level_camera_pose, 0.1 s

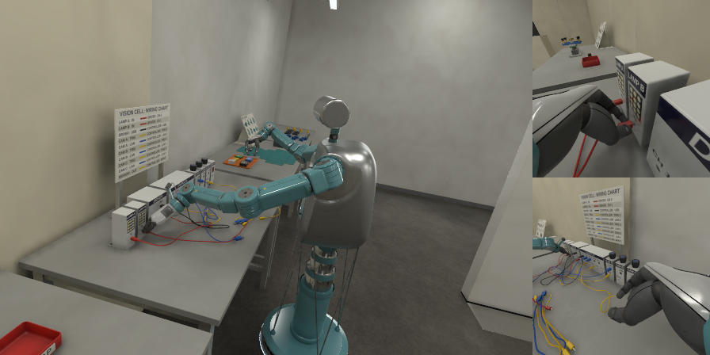R -21 461 1824, 8 75 -66, -99 -1 -12, 11, tips 15 28 124, 15 66 125, 6 43 74. L -382 647 1113, -57 81 13, 21 0 98, 0, tips 15 -37 123, 16 -57 124, 6 -46 62. Base. Camera 694, 5 31 95, 99 -14 0
R495615706508575434401499488011t500500500i500500500m500500500 L405662528443581513521500598000t500500500i500500500m500500500 B500500500

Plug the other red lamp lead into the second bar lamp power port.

R494615706508575434401500488012t500501500 L403662529442581513522500598000t506471485i506529484
